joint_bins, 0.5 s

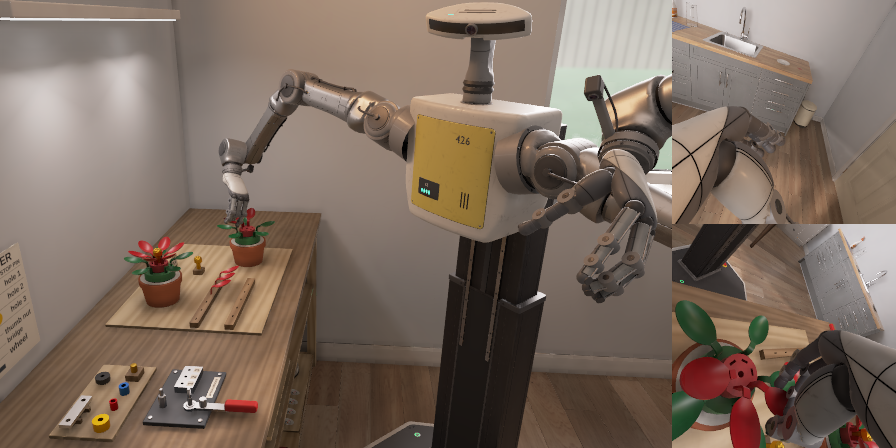R joints 31 102 -109 66 12 69 -4, 293 -748 169, 34 -7 -94, 4 100 -6, 17, tips 15 29 135, 25 78 136, 6 48 125, -12 69 132. L joints 2 75 48 130 -113 100 -72, 457 450 548, 68 -37 -63, -37 -92 13, 104, tips 9 10 133, 25 -112 135, 6 -113 135, -11 -113 131. Torso joints 827. Base. Camera 986 729 785, -56 -74 -37, -80 60 2

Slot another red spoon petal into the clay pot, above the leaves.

128 128 128 128 128 128 128 58 127 124 127 128 128 128 128 129 128 128 129 128 128 128 128 128 128 128 128 255 128 128 128 128 128 128 128 128 128 128 128 128 128 128 128 128
